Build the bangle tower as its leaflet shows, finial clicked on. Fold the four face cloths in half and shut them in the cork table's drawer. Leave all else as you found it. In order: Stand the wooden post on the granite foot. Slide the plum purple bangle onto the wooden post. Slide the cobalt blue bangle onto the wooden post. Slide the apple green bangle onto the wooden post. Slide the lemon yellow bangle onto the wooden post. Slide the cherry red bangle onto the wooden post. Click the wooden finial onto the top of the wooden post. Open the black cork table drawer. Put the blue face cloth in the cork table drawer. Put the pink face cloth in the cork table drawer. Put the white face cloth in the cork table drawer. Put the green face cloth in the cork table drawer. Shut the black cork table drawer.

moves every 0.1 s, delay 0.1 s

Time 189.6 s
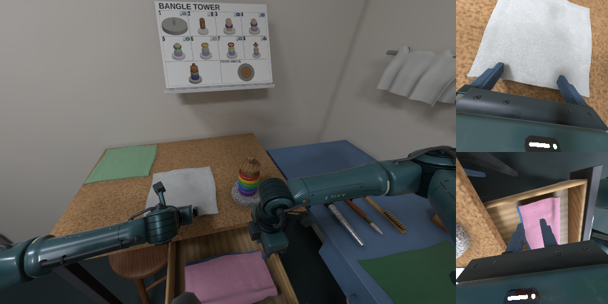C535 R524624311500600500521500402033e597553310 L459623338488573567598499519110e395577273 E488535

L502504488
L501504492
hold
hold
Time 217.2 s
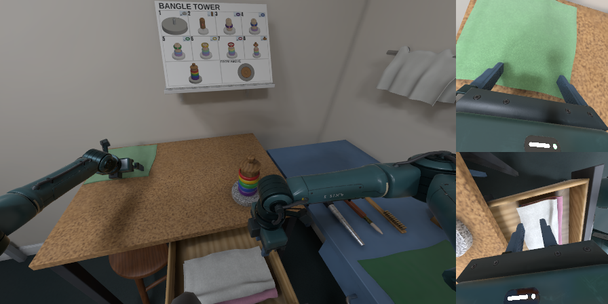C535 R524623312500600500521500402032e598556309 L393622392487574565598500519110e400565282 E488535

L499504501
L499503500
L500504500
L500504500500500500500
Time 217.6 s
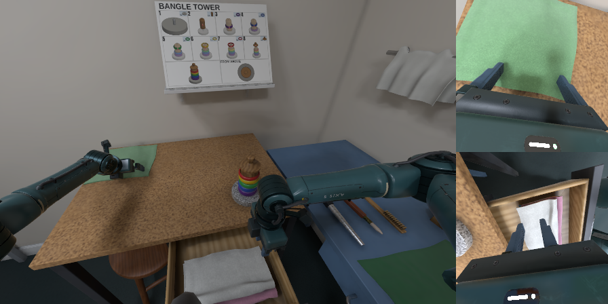C535 R524623312500600500521500402032e598556309 L393622393487574566598500519110e400566283 E488535

hold
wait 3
L501503498
L504503496
L508503493
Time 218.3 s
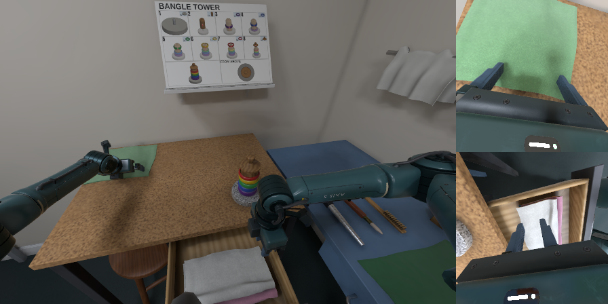C535 R524623312500600500521500402032e598556309 L393622392487574566598500519110e399566282 E488535

L512503489
L515503487
L516503487
L516503487
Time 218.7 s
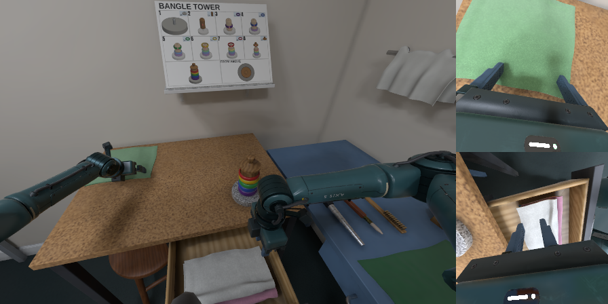C535 R524623312500600500521500402032e598556309 L398622388487574566598500520110e395566278 E488535

L516504487
L516504487
L516504487499501500500
L517504486
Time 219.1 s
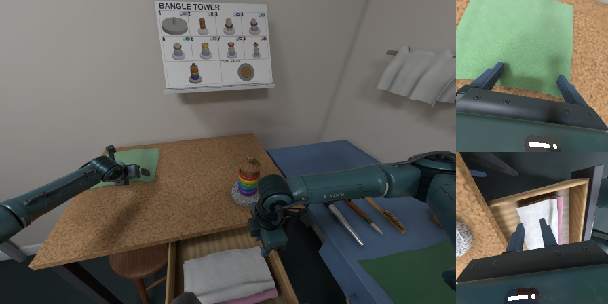C535 R524623312500600500521500402032e598556309 L404622383487574566598500520110e392567275 E488535

L517504486
L517504486
L516504486
L516504486
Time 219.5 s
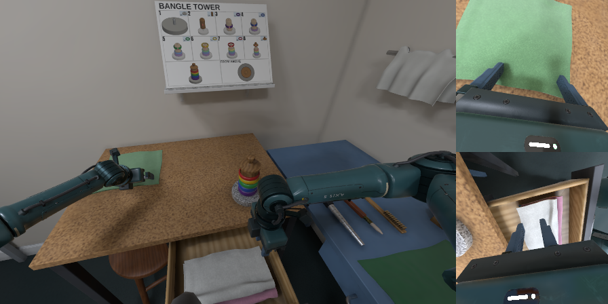C535 R524623312500600500521500402032e598556309 L410622378487573567598500520110e389568272 E488535

L517504486
L517504487
L517504487
L517504486
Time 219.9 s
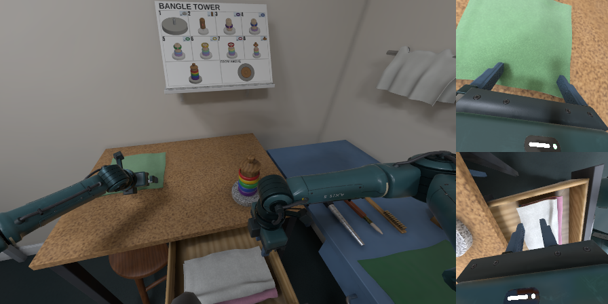C535 R524623312500600500521500402032e598556309 L416622373487573567598500520110e388569271 E488535

L517504486
L517504486
L517504486
L517504486
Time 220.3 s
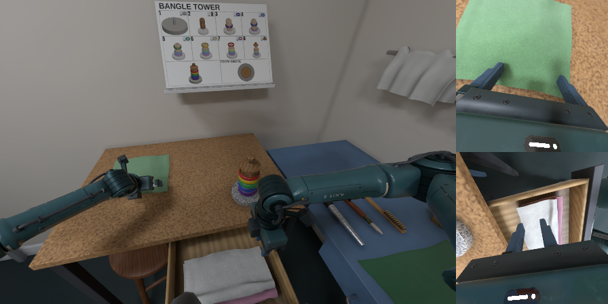C535 R524623312500600500521500402032e598556309 L422623368487573567598500520110e388570269 E488535

L517504486
L517503486
L517503486
L516504486
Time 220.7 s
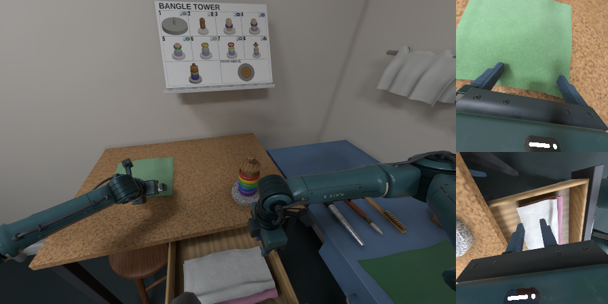C535 R524623312500600500521500402032e598556309 L428622363487574566598500520110e388572268 E488535

L517504486
L517503486
L517503486
L517503486
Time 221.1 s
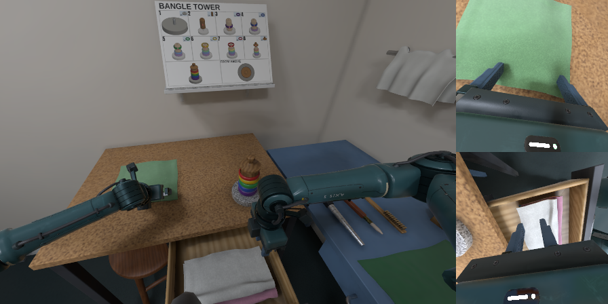C535 R524623312500600500521500402032e598556309 L433623358487574566598500520110e388573268 E488535

L517503486
L517503486
L517503486
L517503486
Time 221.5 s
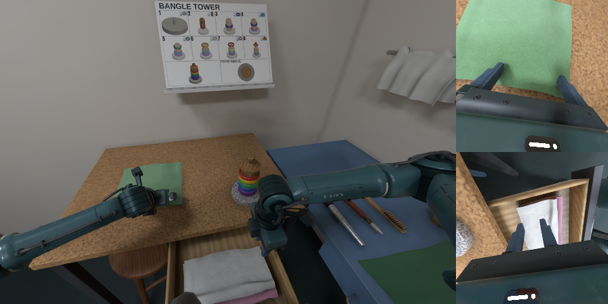C535 R524623312500600500521500402032e598556309 L439623353487574566598500520110e389575268 E488535

L517503486
L516503486
L517503486
L517503486
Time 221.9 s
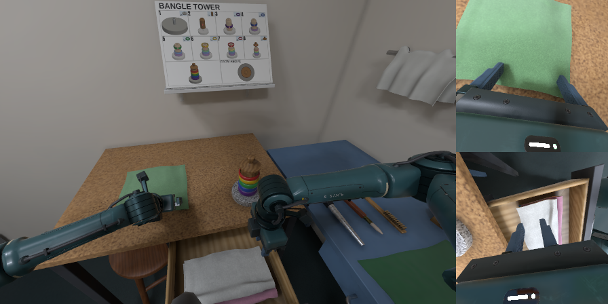C535 R524623312500600500521500402032e598556309 L445623348487574566598500520110e391577268 E488535

L517503486
L516503486
L517503486
L517503485
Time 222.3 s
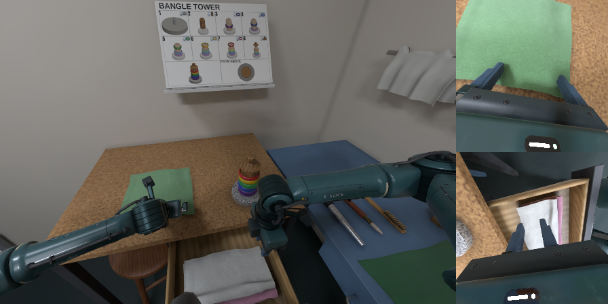C535 R524623312500600500521500402032e598556309 L451623343487574566598500520110e393579269 E488535

L517503485
L515503487
L513503489
L511503490
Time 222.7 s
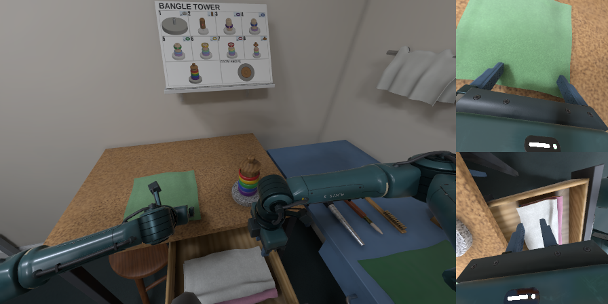C535 R524623312500600500521500402032e598556309 L457623338487574566598499520110e396582270 E488535

L509503492
L507503494
hold
hold
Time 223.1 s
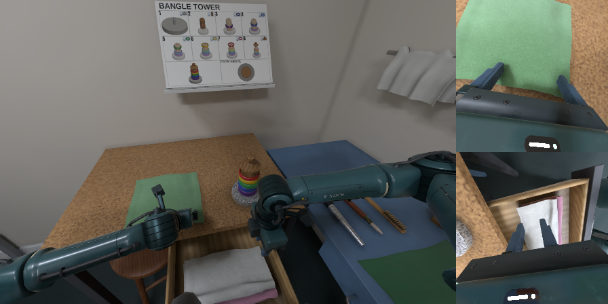C535 R524623312500600500521500402032e598556309 L459623336487574566598500520110e397583270 E488535

hold
R500496501 L501494498
R499492503500500500503 L498485498499500500494
R492490505 L490481500497494498500
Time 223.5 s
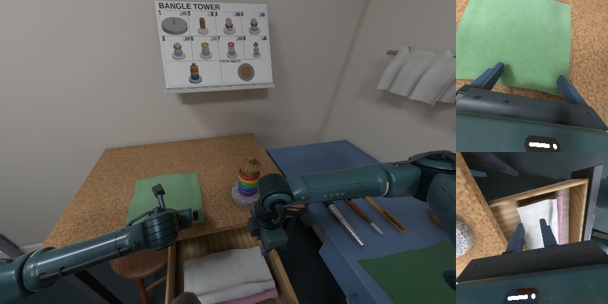C535 R524622312500600500521500402034e598555309 L459620336487574566598500520107e396582270 E488535

R485490507500500500503e486494510 L482484501495488496493
R481492508e482494512 L478489502494485495500
R481494508500500500503 L477492502494484495495
R481495507 L478495501494484495500
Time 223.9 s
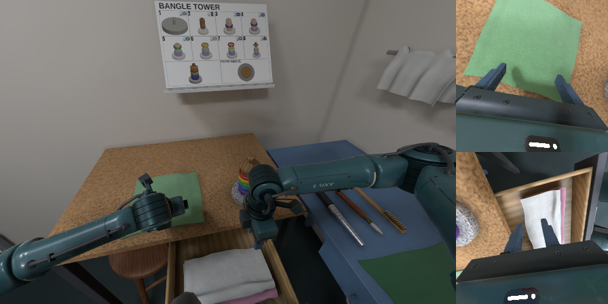C535 R517618315500600500521500402040e591553314 L451614336480580556592495539095e395580271 E488535

R481494507 L479496500494484495496
R481495506 L479497500494484495500e497496500
R481496506500500500505 L479496501494484495495e497495501
R481496507 L479496501494484495500
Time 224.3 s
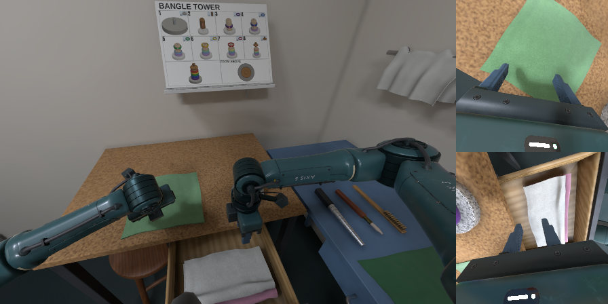C535 R509616318500600500521500402045e583553317 L441613336475587543580493560086e394578271 E488535

R481495507 L480497500494484495495
R481495507 L481497500494484495500
R481496507500500500504 L481497501494484494495
R481496508 L481498501495484494500
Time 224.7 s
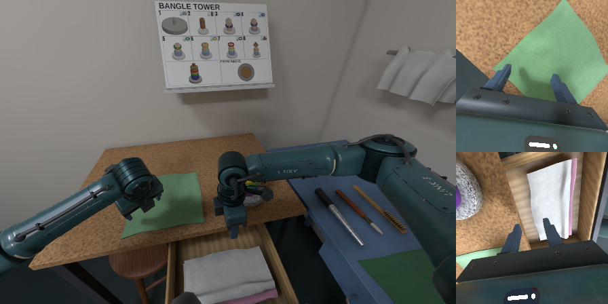C535 R501614321500600500521500402049e575552320 L433611337474592529563494577076e393578271 E488535

R481496509 L482498501495484495496
R481496511 L483498501495484495500e497491503
R481497513500500501504 L484498503495484494496e495486504
R481498514 L484499504495484494500e495485504
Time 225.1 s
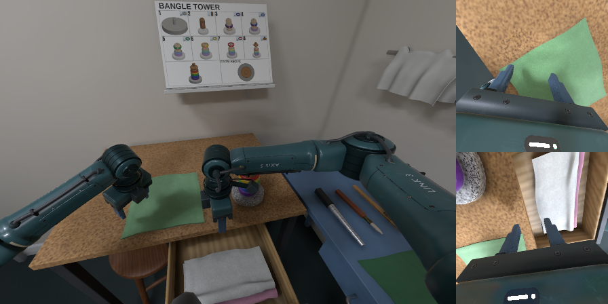C535 R492613326500600500521500402053e567552322 L426611338476596516542496591068e392575271 E488535

R481499516 L486500504496484494496e496487504
R481499519 L489500505497484494500e499492504
R481499522 L490500507497484494497
R481500527 L493502509497484494500
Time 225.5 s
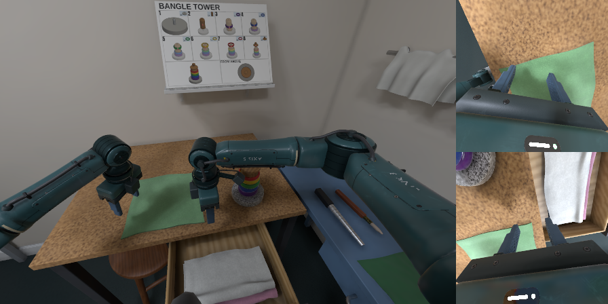C535 R484612334500600499521499402053e558552323 L421611340483598505519498598061e392571273 E488535

R481502532501499500503 L496503510498484493497
R480504536 L499505512500484493500
R480505538 L501507513500484494497
R481507539 L501509514500484494500
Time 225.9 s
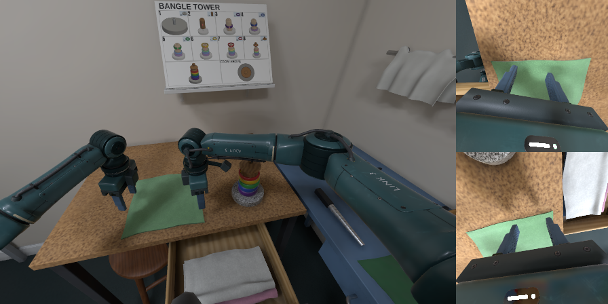C535 R476613349500600500522500402056e546552322 L420613345492600500495500600055e396572276 E488535

R482510537500499501500 L501511514500485494500
R486515529 L501515511500489496500
R491519519 L500518507500493497500
R496518510 L500517504
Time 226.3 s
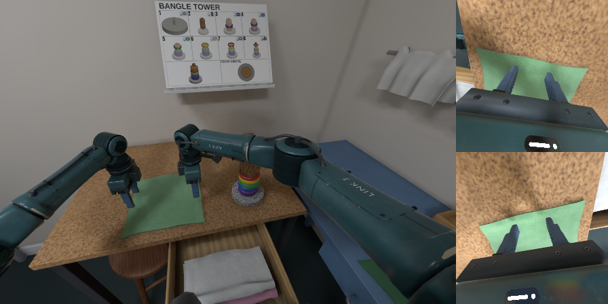C535 R470619361500600499523499403056e532555319 L420619349499600499478501598055e400574278 E488535

R499515504 L499514502
R500508501 L500507501
hold
L500500500
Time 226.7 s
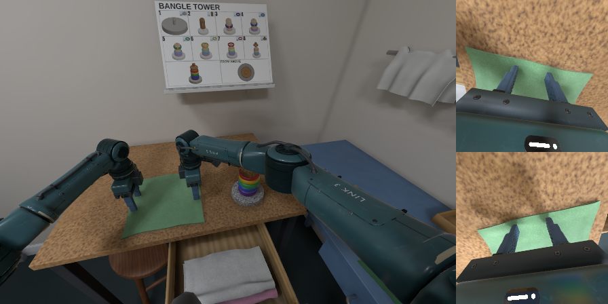C535 R470623362500600500523500403056e530557318 L420622350500600499478501598055e400575278 E488535

hold
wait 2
R500502501 L500502501
R500505502 L500505501
R499507501 L500506501
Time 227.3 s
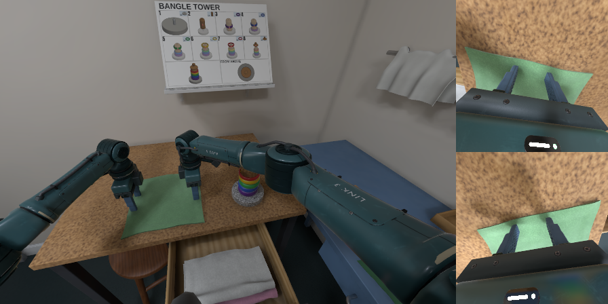C535 R470624362499600500523500403056e529557318 L420623350500600499478501598055e401575278 E488535

R500506501 L500505501
R500504500500500500497 L500504501
R500505500
R500504500 L500504500500500500500
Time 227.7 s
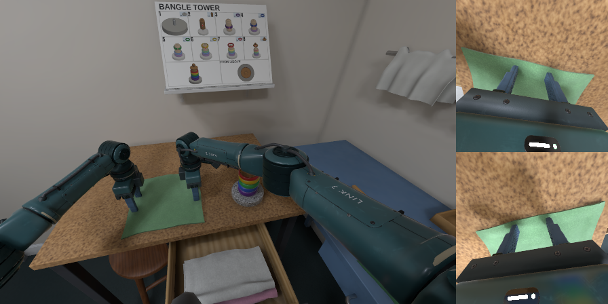C535 R470625363499600500522500403054e528558317 L420624351500600499478501598055e401576279 E488535

hold
R500504500500500500490 L500504501500500500490
R500504500500500500490 L500504501500500500490
R500504501
